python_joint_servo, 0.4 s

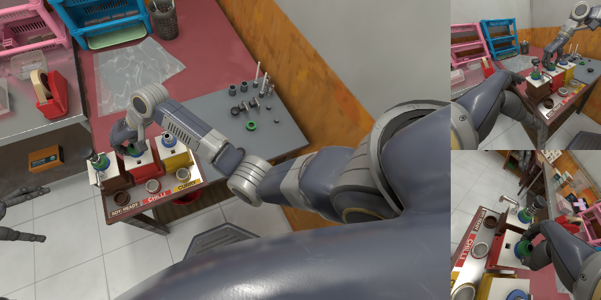R joints -29 33 -3 67 26 -73 -43, 472 131 148, -1 0 -100, 28 96 -1, 31, tips 6 24 123, 25 66 124, 7 74 125, -10 42 57, -22 41 51. L joints 96 23 -45 80 79 -102 -50, 348 374 192, 4 -61 -79, -92 28 -26, 96, tips 15 12 123, 21 -106 124, 4 -106 125, -13 -107 122, -28 -104 102. Torso joints 698. Base. Head -22 64. Camera 88 -21 763, 41 -16 -90, -37 -93 0
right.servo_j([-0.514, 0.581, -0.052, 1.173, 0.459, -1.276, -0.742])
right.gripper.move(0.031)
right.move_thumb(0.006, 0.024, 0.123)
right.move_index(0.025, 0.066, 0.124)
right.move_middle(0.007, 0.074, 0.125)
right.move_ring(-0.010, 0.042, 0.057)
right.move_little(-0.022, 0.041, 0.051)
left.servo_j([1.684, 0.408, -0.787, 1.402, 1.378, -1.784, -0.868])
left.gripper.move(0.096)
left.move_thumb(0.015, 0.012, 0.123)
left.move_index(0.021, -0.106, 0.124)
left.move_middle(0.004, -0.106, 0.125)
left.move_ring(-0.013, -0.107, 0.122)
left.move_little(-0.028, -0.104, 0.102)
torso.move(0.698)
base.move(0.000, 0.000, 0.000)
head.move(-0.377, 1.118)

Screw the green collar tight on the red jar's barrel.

right.servo_j([-0.547, 0.536, -0.048, 1.239, 0.339, -1.216, -0.530])
right.gripper.move(0.000)
right.move_thumb(0.024, 0.055, 0.113)
right.move_index(0.022, 0.058, 0.122)
right.move_middle(0.005, 0.055, 0.119)
right.move_ring(-0.010, 0.043, 0.056)
right.move_little(-0.021, 0.041, 0.051)
left.servo_j([1.684, 0.407, -0.788, 1.405, 1.376, -1.783, -0.866])
